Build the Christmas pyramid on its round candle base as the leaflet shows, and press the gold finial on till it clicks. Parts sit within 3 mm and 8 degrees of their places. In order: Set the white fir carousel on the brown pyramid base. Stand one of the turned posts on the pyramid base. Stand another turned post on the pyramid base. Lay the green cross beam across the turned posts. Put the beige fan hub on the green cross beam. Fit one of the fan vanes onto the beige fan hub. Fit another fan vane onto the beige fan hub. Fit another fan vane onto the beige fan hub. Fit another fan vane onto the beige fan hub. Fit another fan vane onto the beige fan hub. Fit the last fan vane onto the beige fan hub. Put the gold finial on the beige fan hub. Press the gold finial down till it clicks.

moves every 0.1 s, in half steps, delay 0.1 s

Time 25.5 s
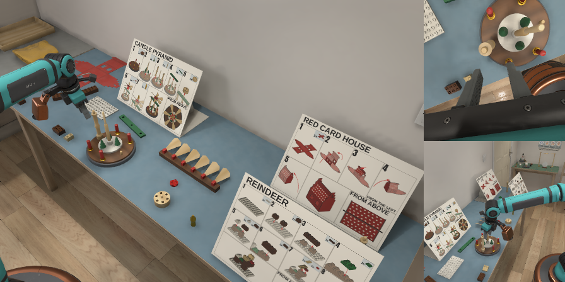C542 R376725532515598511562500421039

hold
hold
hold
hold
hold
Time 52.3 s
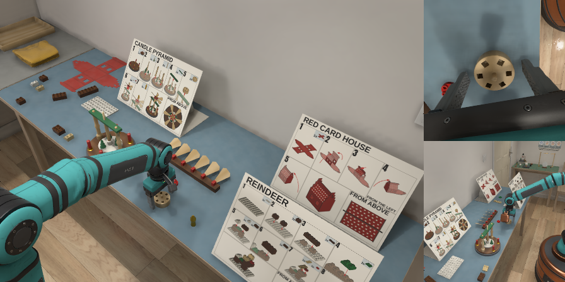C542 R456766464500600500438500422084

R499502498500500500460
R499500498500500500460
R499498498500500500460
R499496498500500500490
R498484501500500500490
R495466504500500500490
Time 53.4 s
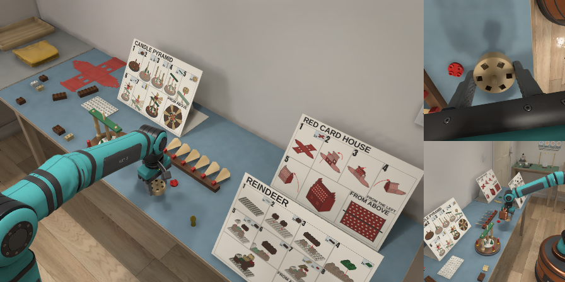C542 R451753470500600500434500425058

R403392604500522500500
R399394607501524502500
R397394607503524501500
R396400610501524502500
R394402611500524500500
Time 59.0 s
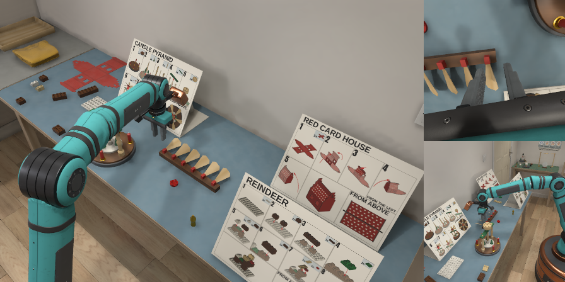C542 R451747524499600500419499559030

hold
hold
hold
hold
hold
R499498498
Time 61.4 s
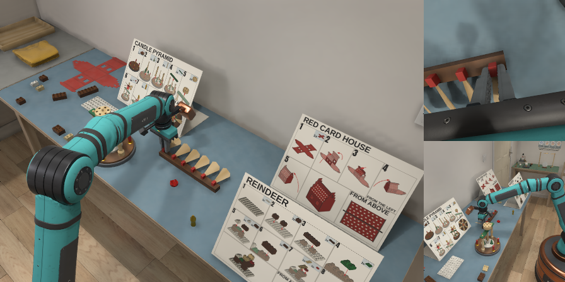C542 R454760524501600500424501565012

R431368513500484500500
R405362517500478500500
R385362521499474498500
R374364525499472498500
R370364526499470498500
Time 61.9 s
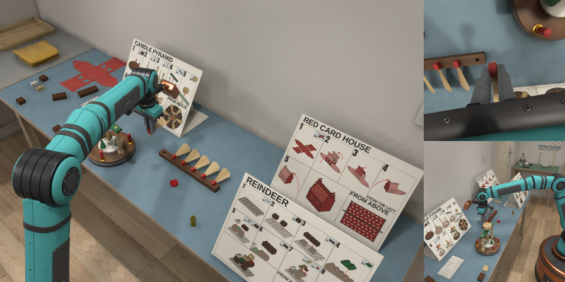C542 R439736527502600500416501555011

R370366526499470498500
R366370527499468498500
R364380528499468498500
R366410527500470500500
R376446524500472500500
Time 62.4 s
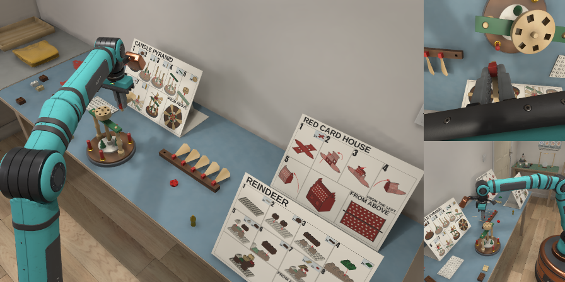C542 R413711533504600500407503536011

R409490516500480500500
R446518508
R478524503
hold
hold
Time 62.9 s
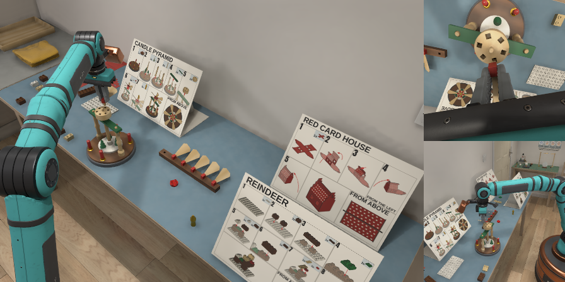C542 R399710537504600500404504526011

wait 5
R503496497
hold
hold
R503500497499498503500
R503506497497498505500
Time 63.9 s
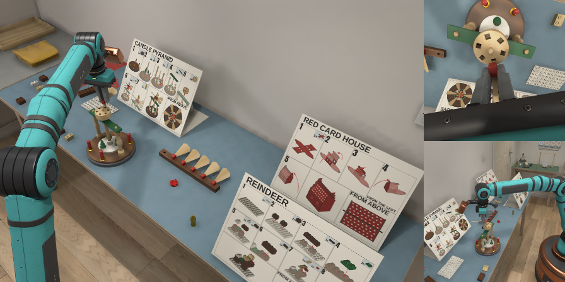C542 R399711537504600501404504526011

R503512497
R501516497
hold
hold
hold
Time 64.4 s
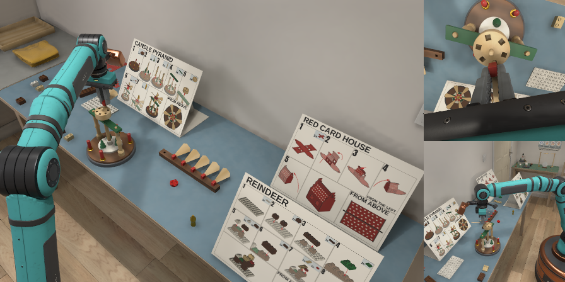C542 R399713536502600499403502525011

R501498497
R501492497
R501486496
R501482496
hold
R501488497
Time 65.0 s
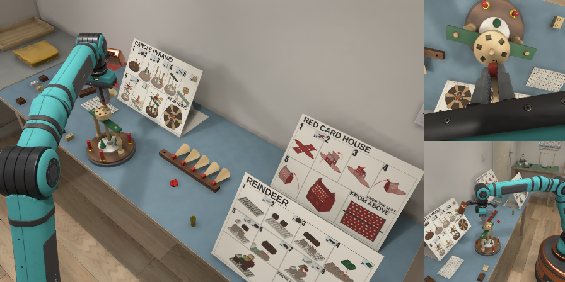C542 R399711536502600499403502525011

hold
hold
hold
R499502498
R499508498
R499512498
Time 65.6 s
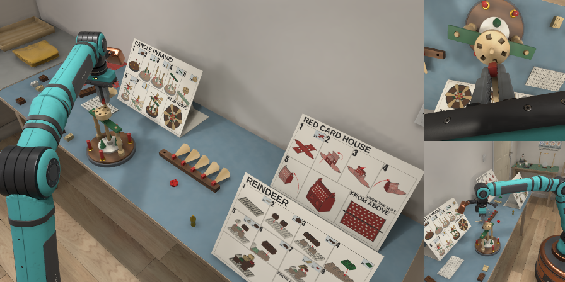C542 R399711536502600499403502525011

R501514497
hold
R501504497
hold
hold
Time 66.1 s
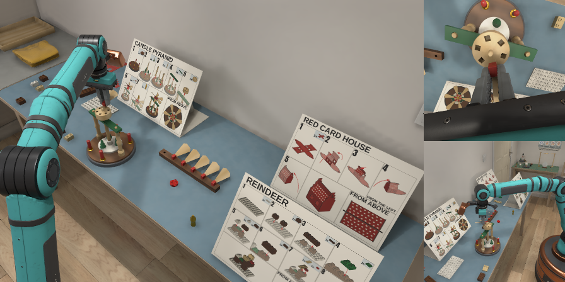C542 R399713537502600499403502525011

R501502497
R501506497
R501510497
R501510497
R501508497
hold
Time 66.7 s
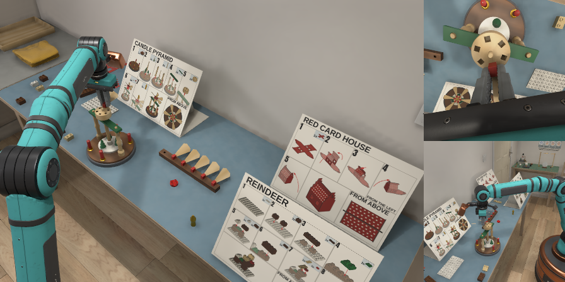C542 R399715537502600499403502525011

hold
R501498497500500500510
R501496497500500500504
R501494497
R499484498
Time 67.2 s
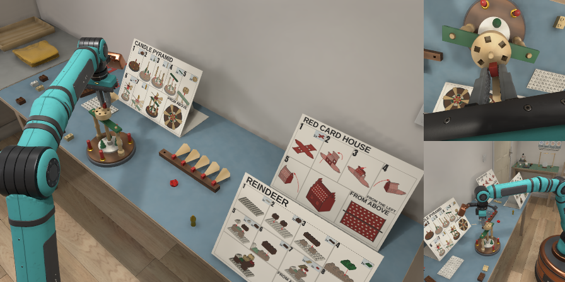C542 R399716537502600499403502525015

R505470496500502500500
R524454490500506500500
R551450482501510502500
R587480471501516502500
R616522462501522502514
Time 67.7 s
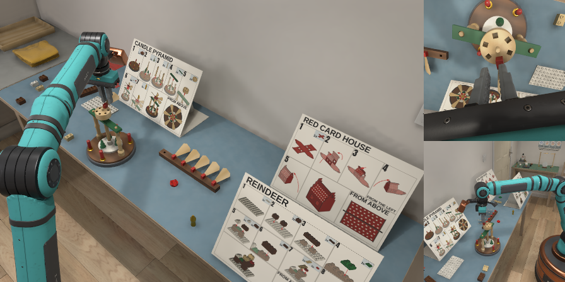C542 R403710535501600499404502528015

R633560456500526500500
R639580455500528500500
R636586453502526499500
R636592453502526499500
R634594454502526499500
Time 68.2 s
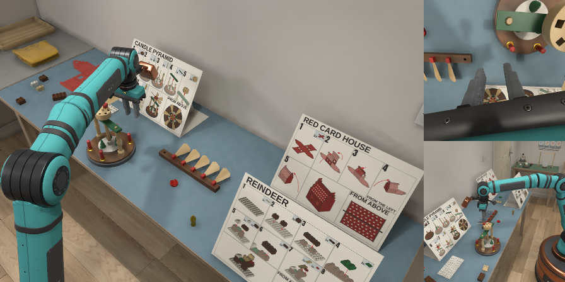C542 R430724526500600500411501545029

R635596456500526500500
R635594456500526500500
R631596457500526500500
R618596461502522499500
R596596466502518499500
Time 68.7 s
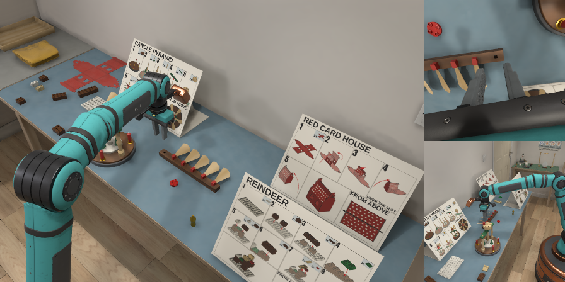C542 R454741519500600500419500559029

R564582478502512499500
R536564487
R515538493499504498500
hold
hold
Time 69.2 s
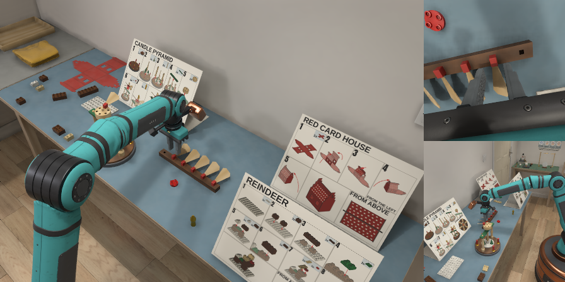C542 R464755515500600500424500565029

R499500498
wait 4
R497498499
hold
hold
R497510499
R497524499
R497536499
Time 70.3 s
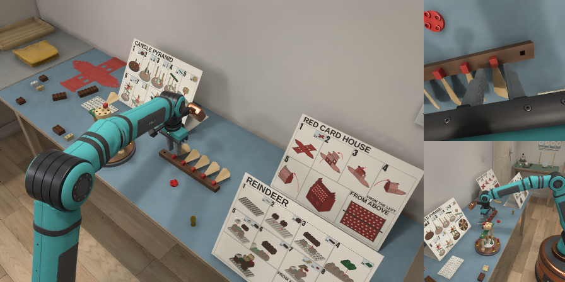C542 R464756515500600500424500565029

R497538499
R497528499
R499516498500500500470
hold
R499500498
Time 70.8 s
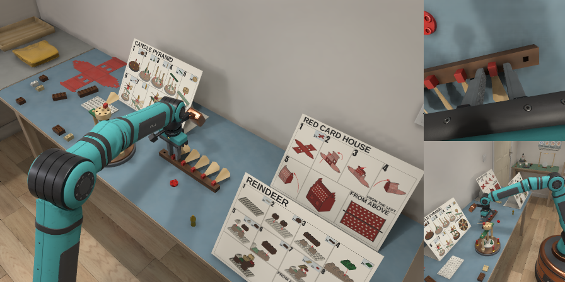C542 R464762515500600500424500565029

hold
R498496501
R498484501
R498468501
R488436502502508499500
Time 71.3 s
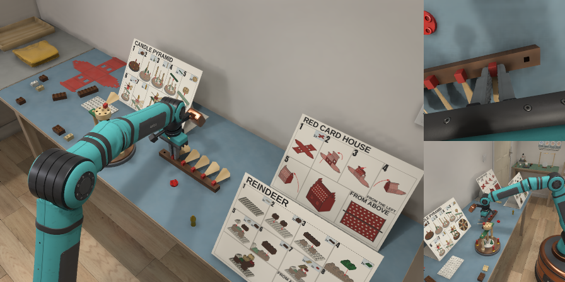C542 R464762515500600499424501565011

R473408502502520499500
R442388508502544499500
R413384510500566500500
R387386514499584498500
R373392517497594499500
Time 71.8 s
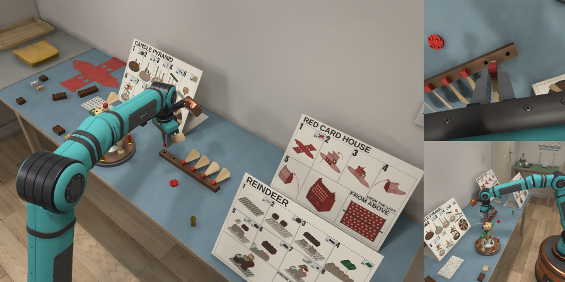C542 R455744517501600500441500581011

R367394516497600499500
R365396517498602501500
R365396517498604501500
R365396517496604501500
R365396517496602501500
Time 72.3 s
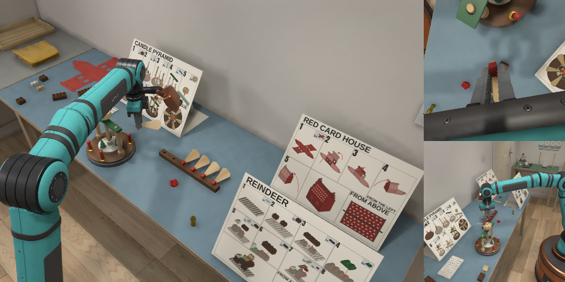C542 R429724521501600499505501600011

R367400516496600501500
R377418515497592503500
R393442513497582503500
R425478509499558503500
R455508504499534503500
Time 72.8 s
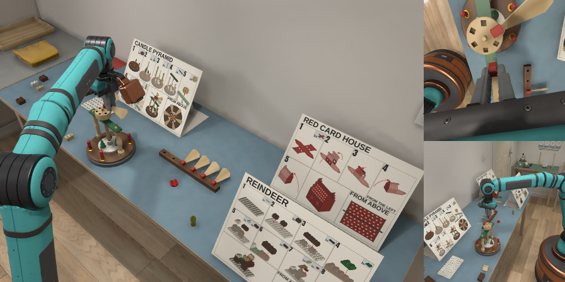C542 R406708524499600497563503578011

R482516502
R494512500
hold
hold
hold
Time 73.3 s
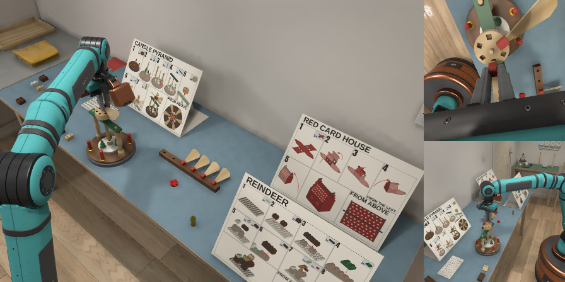C542 R402711525498600496570504571011

hold
hold
R503498497
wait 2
R503502495500506500500
R503506495498510501500
R503512495498510501500
R501514496
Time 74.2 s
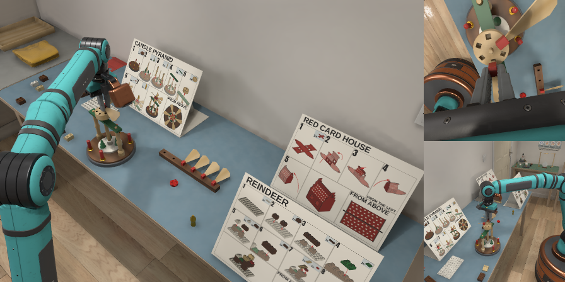C542 R402711525498600496572504570011

hold
hold
hold
hold
R500498500
R502492499
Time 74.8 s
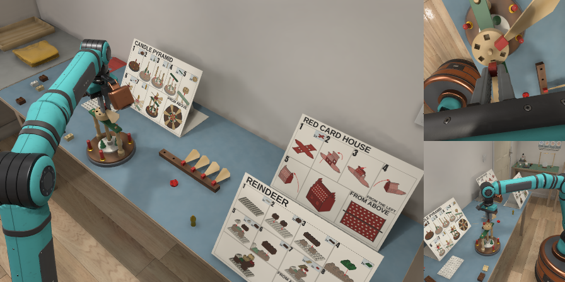C542 R402713525498600495574505568011

R501486497
R501482497
hold
hold
hold
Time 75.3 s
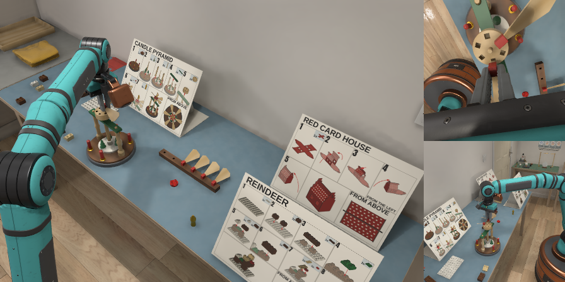C542 R402711525498600495574505568011

hold
R501502496
R501506496
R501512497
R501512497
R501510497
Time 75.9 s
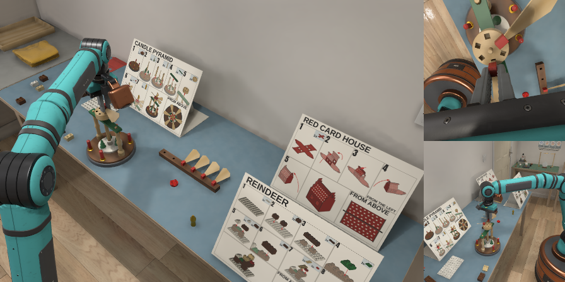C542 R402712525498600495573505568011

hold
hold
hold
R500498500
R500492500
R499486498
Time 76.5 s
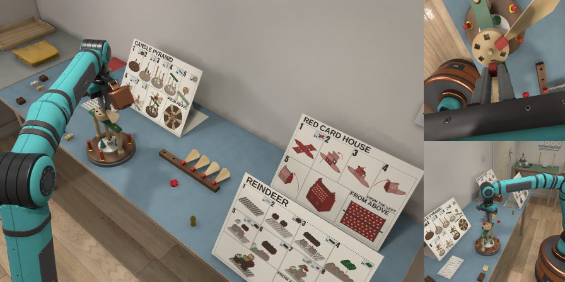C542 R402713525498600495574505568011

R501482497
hold
hold
R501494497
hold
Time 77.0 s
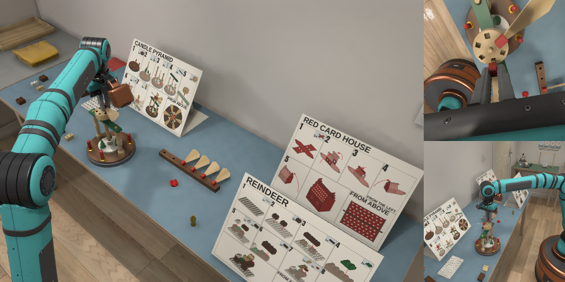C542 R402711525498600495573505568011

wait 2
R499502498
R499508498
R499512498
R499514498
hold
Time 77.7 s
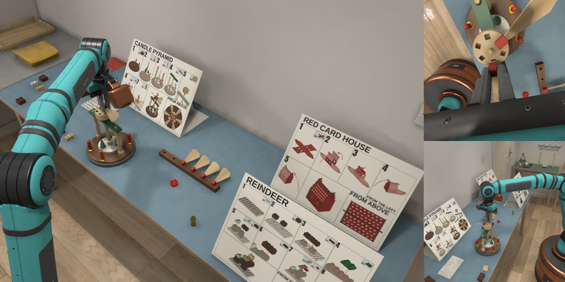C542 R402712525498600495573505568011

R501504497
hold
hold
hold
R501502497
R501506497
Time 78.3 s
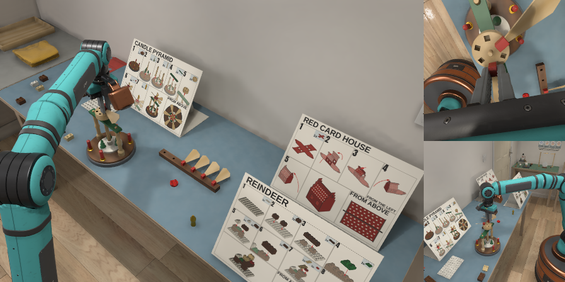C542 R402713525498600495573505568011

R501510497
R501512497
hold
hold
hold
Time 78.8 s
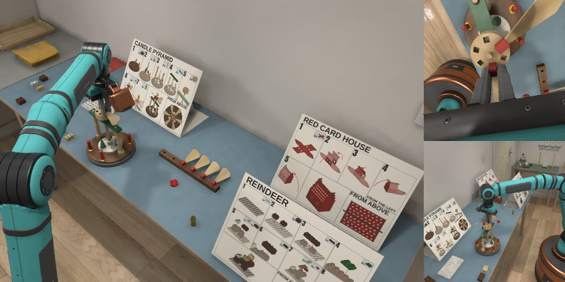C542 R402716525498600495573505568011

R501498497501500502510
R501498497501500502504
R501496497
R499484498
R503466497500498500500
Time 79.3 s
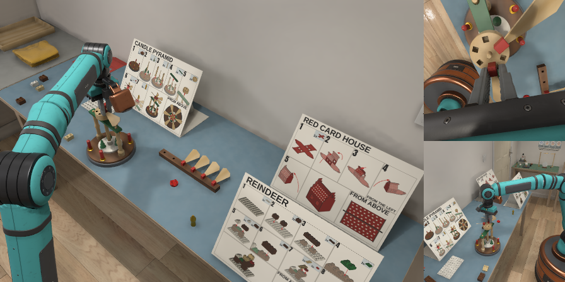C542 R402716525497600496573505568015

R517440493502490499500
R538422488502476499500
R578428480502448499500
R616454470502424499515
R642498464502406499500
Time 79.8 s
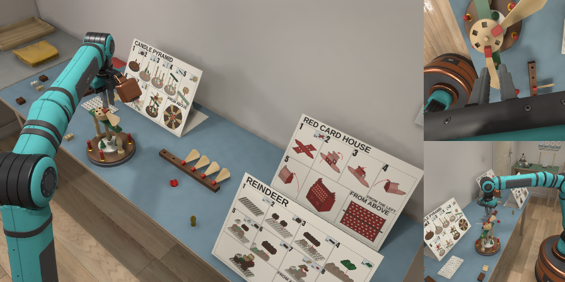C542 R411704523498600496557504582021

R649534462504402499500
R645566461504402499500
R640586465504406499500
R635600464504410499500
R632608465504414499500
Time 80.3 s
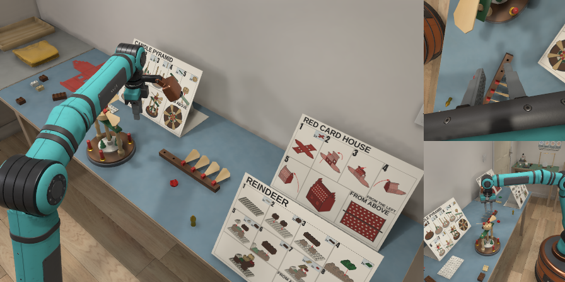C542 R436714517500600497502503600030

R628612466504416499500
R626612467504418499500
R624614468504418501500
R620614469503420501500
R604612472503430501500
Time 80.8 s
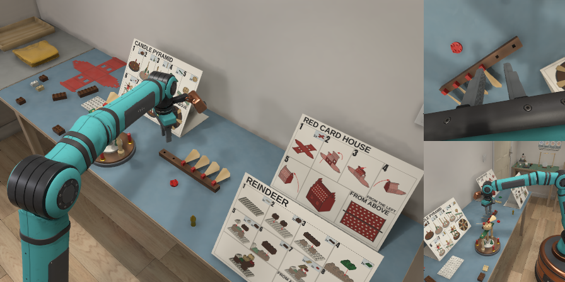C542 R460735510500600499448501586030

R585606478502442499500
R556588485502462499500
R531564490
R513538494
hold
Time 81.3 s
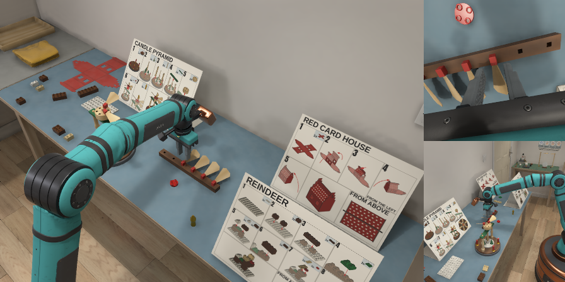C542 R474754507500600500424500565030

hold
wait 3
R498498501
hold
R496498501
R496498501
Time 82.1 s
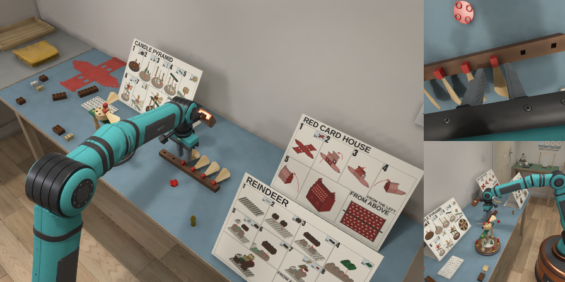C542 R474755507500600500424500565030

hold
hold
hold
R497510499
R497524499500498500500
R499536498
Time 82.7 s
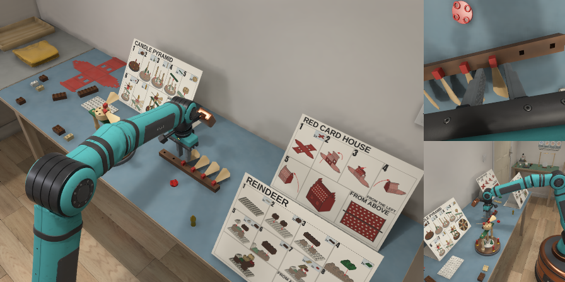C542 R474756507500600500424500565030

R499540498
R499528498
R499516498500500500470
hold
hold
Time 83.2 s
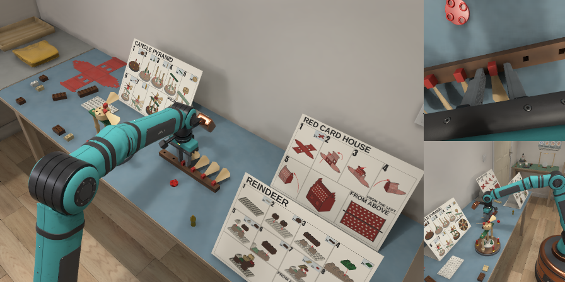C542 R474762507500600500423500564027

hold
R497496499
R497484499
R496464499
R486430502502490499500
R470400505502478499500
